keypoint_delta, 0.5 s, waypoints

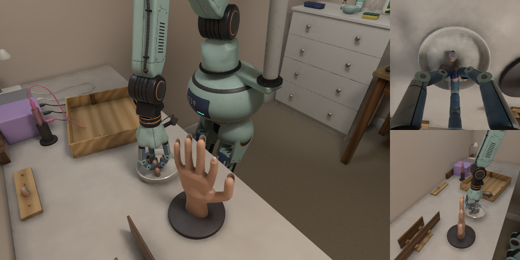R -128 542 562, -3 100 -5, 33 -4 -94, 11, tips 0 -15 146, 12 7 146, -10 6 145. Base. Camera 579, 0 59 81, 100 1 0

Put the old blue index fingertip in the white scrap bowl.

R500510500496501509503500490t500494500i505503500m495503500
